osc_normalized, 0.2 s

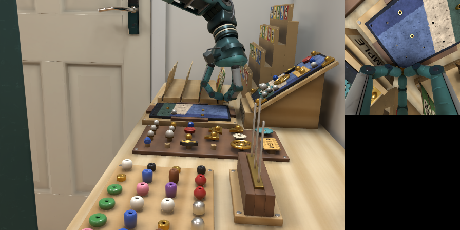R 422 1 27, 0 0 -100, 6 100 0, 7, tips 0 -12 136, 10 6 136, -10 6 136. Base. Camera -110 -777 248, 42 86 -27, 90 -44 2

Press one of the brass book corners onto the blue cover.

[0.006, 0.011, -0.005, -0.003, 0.004, 0.007, 0.96, 0.000, 0.000, 0.000, 0.000, 0.000, 0.000, 0.000, 0.000, 0.000, 0.000, 0.000, 0.000]
